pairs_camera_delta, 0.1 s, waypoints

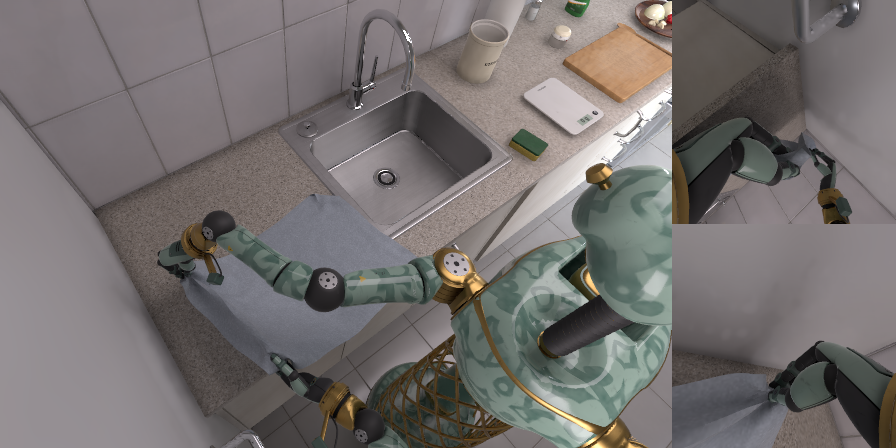R -315 101 859, -9 52 85, -100 -7 -7, 0, tips 12 31 105, 18 39 105, 4 37 105. L -112 247 767, -67 -72 -18, 44 -19 -88, 0, tips 13 -33 105, 18 -42 105, 4 -36 104. Camera 1867, 5 -52 -85

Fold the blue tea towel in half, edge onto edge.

R: position x=+1 y=-18 z=-32 rotation rx=+0.0 ry=-0.1 rz=+0.0 thumb thumb_x=+6 thumb_y=+37 thumb_z=-23 index index_x=-4 index_y=-24 index_z=-15 middle middle_x=+1 middle_y=-13 middle_z=-9 | L: position x=+2 y=-18 z=-31 thumb thumb_x=+5 thumb_y=-37 thumb_z=-23 index index_x=-4 index_y=+26 index_z=-16 middle middle_x=+1 middle_y=+10 middle_z=-7
